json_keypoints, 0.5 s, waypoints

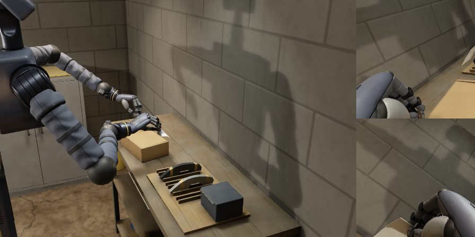R 558 -81 192, 82 -1 -57, 57 -1 82, 0, tips 15 43 124, 22 54 125, 4 53 125, -12 47 121, -28 50 109. L 587 200 156, 22 -51 -83, -75 46 -48, 0, tips 15 -41 124, 21 -51 126, 4 -49 125, -12 -51 122, -27 -53 109. Base. Camera -76 -1377 809, 46 81 -37, 87 -50 0
{"right": {"points": [459.3, -80.2, 260.6, 551.9, -81.2, 183.6, 563.3, -81.4, 200.0], "thumb": [14.9, 43.1, 124.2], "index": [21.7, 54.0, 124.9], "middle": [4.3, 53.1, 125.5], "ring": [-12.1, 47.3, 121.0], "little": [-27.6, 50.4, 109.1]}, "left": {"points": [559.8, 261.1, 255.6, 579.3, 204.5, 151.1, 594.2, 195.3, 160.7], "thumb": [14.9, -40.9, 124.1], "index": [21.2, -51.0, 125.8], "middle": [4.2, -49.1, 125.1], "ring": [-12.5, -51.1, 121.7], "little": [-27.1, -53.0, 109.3]}, "base": [0.0, 0.0, 0.000]}

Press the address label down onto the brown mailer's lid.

{"right": {"points": [467.8, 99.3, 253.8, 559.9, 104.7, 176.4, 571.4, 105.2, 192.7], "thumb": [13.9, 56.1, 119.2], "index": [20.7, 45.3, 121.3], "middle": [4.3, 45.1, 121.5], "ring": [-12.1, 47.1, 121.0], "little": [-27.7, 50.0, 109.0]}, "left": {"points": [559.9, 261.1, 255.6, 579.3, 204.5, 151.1, 594.2, 195.4, 160.7], "thumb": [14.9, -44.5, 123.0], "index": [20.8, -47.9, 124.7], "middle": [4.2, -48.5, 124.9], "ring": [-12.5, -50.6, 121.6], "little": [-27.1, -52.9, 109.3]}}
